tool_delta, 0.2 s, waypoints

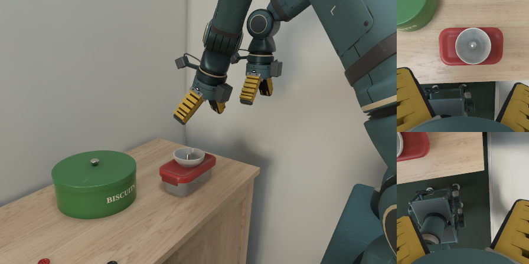R 165 215 849, 0 100 0, 56 0 83, 87. L 8 230 733, -23 95 22, 69 0 72, 87. Camera 1248, 1 35 94, 100 -3 0

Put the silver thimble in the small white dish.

done
